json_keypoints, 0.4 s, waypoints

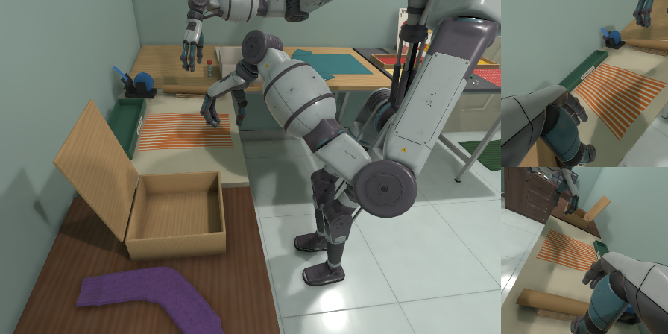R 628 -429 922, 0 0 -100, 37 93 0, 74, tips 21 11 153, 30 105 155, 6 106 154. L 512 46 919, -9 2 -100, -97 24 9, 52, tips 22 -22 153, 30 -92 155, 5 -95 154. Base. Camera 553 829 1384, -12 -76 -64, -99 11 6
{"right": {"points": [627.8, -428.9, 1041.7, 611.1, -472.3, 921.6, 645.7, -385.1, 921.9], "thumb": [21.4, 11.2, 153.4], "index": [29.7, 105.2, 154.9], "middle": [5.9, 105.6, 154.5]}, "left": {"points": [523.1, 43.0, 1038.0, 477.7, 54.6, 921.9, 546.8, 37.3, 915.2], "thumb": [21.5, -21.5, 153.1], "index": [29.7, -92.4, 154.7], "middle": [5.5, -94.5, 154.3]}, "base": [0.0, 0.0, 0.000]}

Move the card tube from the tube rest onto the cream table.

{"right": {"points": [638.2, -411.7, 985.2, 633.4, -458.7, 865.3, 642.7, -364.9, 865.1], "thumb": [21.6, 10.8, 153.4], "index": [29.7, 105.4, 154.9], "middle": [5.9, 105.9, 154.5]}, "left": {"points": [523.3, 43.2, 1037.7, 478.4, 54.5, 921.6, 546.3, 37.5, 914.9], "thumb": [21.7, -22.5, 152.8], "index": [29.7, -93.3, 154.9], "middle": [6.0, -93.6, 154.0]}, "base": [0.2, -0.1, 0.000]}
